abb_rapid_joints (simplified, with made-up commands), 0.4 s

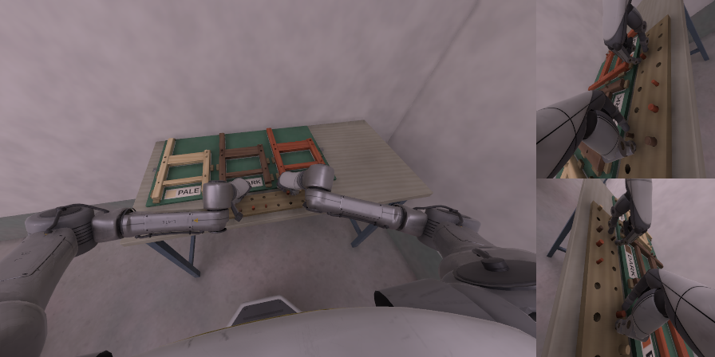R joints 25 49 -53 123 22 -61 14, 555 -176 22, 25 -19 -95, 61 79 0, 9, tips 16 32 134, 16 68 135, 7 47 80, -11 43 71. L joints 51 38 -84 117 12 -68 50, 554 31 21, 23 21 -95, -69 73 0, 9, tips 16 -32 134, 17 -69 136, 7 -47 80, -11 -43 71. Torso joints 756. Base. Camera 131 -14 638, 63 -11 -77, -17 -98 0
T_ROB_R: MoveAbsJ [24.7,48.9,-53.2,123.2,21.9,-60.5,13.8], v10, fine, tool0;
T_ROB_R: g_MoveTo 9.3;
T_ROB_R: Set_thumb [15.5,32.2,134.1];
T_ROB_R: Set_index [16.4,68.1,135.1];
T_ROB_R: Set_middle [6.6,47.3,80.4];
T_ROB_R: Set_ring [-10.6,43.4,71.0];
T_ROB_L: MoveAbsJ [50.7,38.3,-83.9,117.2,12.4,-68.4,50.0], v10, fine, tool0;
T_ROB_L: g_MoveTo 9.5;
T_ROB_L: Set_thumb [15.5,-32.3,134.3];
T_ROB_L: Set_index [16.8,-68.9,135.7];
T_ROB_L: Set_middle [6.7,-47.1,80.0];
T_ROB_L: Set_ring [-11.0,-43.3,71.1];
Set_torso [755.8];
Set_base [0.0,0.0,0.0];

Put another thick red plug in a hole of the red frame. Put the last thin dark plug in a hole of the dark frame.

T_ROB_R: MoveAbsJ [24.7,48.8,-53.2,123.1,21.8,-60.6,13.8], v10, fine, tool0;
T_ROB_R: g_MoveTo 0.0;
T_ROB_R: Set_thumb [16.5,39.0,134.1];
T_ROB_R: Set_index [17.1,61.6,135.2];
T_ROB_R: Set_middle [6.5,47.1,80.3];
T_ROB_R: Set_ring [-10.6,43.9,70.6];
T_ROB_L: MoveAbsJ [50.8,38.2,-83.8,116.9,12.7,-68.3,49.8], v10, fine, tool0;
T_ROB_L: g_MoveTo 0.5;
T_ROB_L: Set_thumb [17.1,-39.6,134.3];
T_ROB_L: Set_index [17.9,-58.7,135.9];
T_ROB_L: Set_middle [6.4,-47.3,79.8];
T_ROB_L: Set_ring [-11.0,-43.8,70.6];
